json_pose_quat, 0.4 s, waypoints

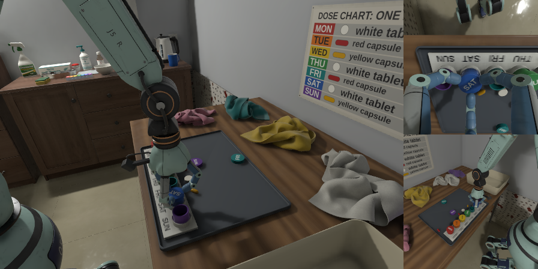R 319 -114 826, 0 0 -100, 71 71 0, 37, tips 0 -28 132, 22 13 132, -23 13 132. Camera 157 -511 1220, 47 74 -48, 83 -56 -6
{"arm": {"position": [0.319, -0.114, 0.826], "rotation": [0.001, -0.383, -0.924, 0.001], "gripper": 0.037, "thumb": [0.000, -0.028, 0.132], "index": [0.022, 0.013, 0.132], "middle": [-0.023, 0.013, 0.132]}}

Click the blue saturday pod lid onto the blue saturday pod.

{"arm": {"position": [0.319, -0.114, 0.829], "gripper": 0.043, "thumb": [0.000, -0.032, 0.132], "index": [0.025, 0.015, 0.132], "middle": [-0.026, 0.015, 0.132]}}
